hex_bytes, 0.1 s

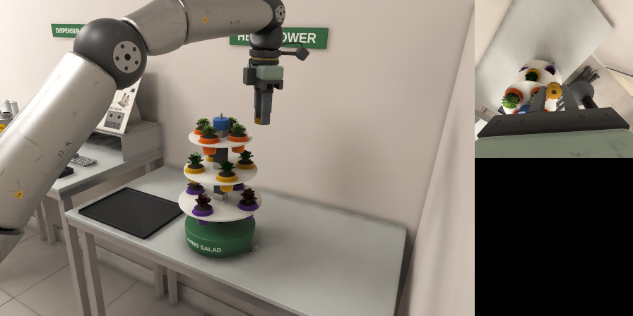R 62 184 764, 0 100 0, 29 0 -96, 31. Base. Camera 560, 1 35 94, 100 -2 0

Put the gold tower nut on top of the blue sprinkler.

71473076C7FD805722C9B800800800
